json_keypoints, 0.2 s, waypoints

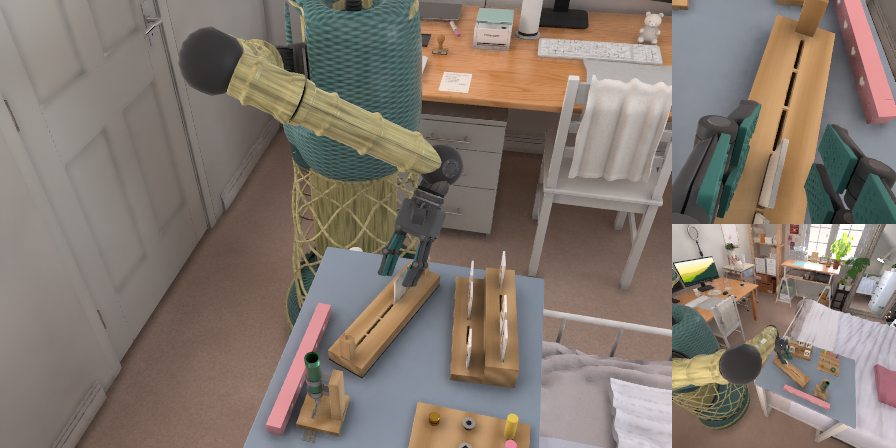R 671 7 943, 48 -44 -76, -67 -74 0, 44. Camera 1559 -167 1839, -76 4 -64, 10 99 -5
{"arm": {"points": [614.2, 59.7, 1035.1, 692.8, 31.1, 943.3, 649.8, -16.4, 943.6]}}

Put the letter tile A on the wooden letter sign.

{"arm": {"points": [612.3, 72.6, 1068.9, 692.1, 47.5, 977.1, 651.2, -1.7, 977.4]}}
